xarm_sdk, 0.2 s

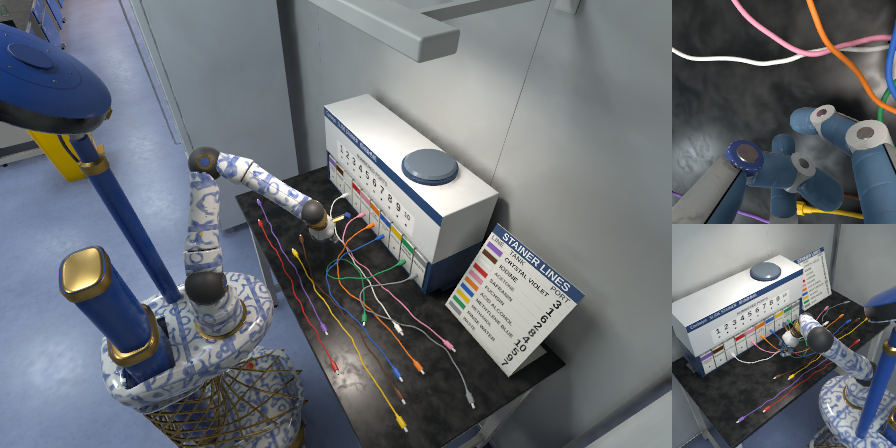R 495 111 918, 34 35 -87, -59 -64 -49, 22, tips 0 29 103, 12 7 146, -12 6 146. Base. Camera 114 -739 1892, 31 64 -70, 88 -47 -3
arm.set_servo_cartesian([495.1, 111.1, 918.0, -150.9, -0.8, -42.9])
arm.set_gripper_position(129)
arm.move_thumb(0.0, 28.5, 102.6)
arm.move_index(12.3, 7.0, 146.2)
arm.move_middle(-12.0, 6.4, 146.5)
base.move(0.0, 0.0, 0.0)

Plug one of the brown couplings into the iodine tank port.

arm.set_servo_cartesian([466.7, 127.6, 914.7, -150.9, -0.3, -33.9])
arm.set_gripper_position(128)
arm.move_thumb(0.0, 28.5, 101.8)
arm.move_index(12.2, 7.0, 146.2)
arm.move_middle(-12.5, 7.0, 146.5)
base.move(0.1, 0.1, 0.0)
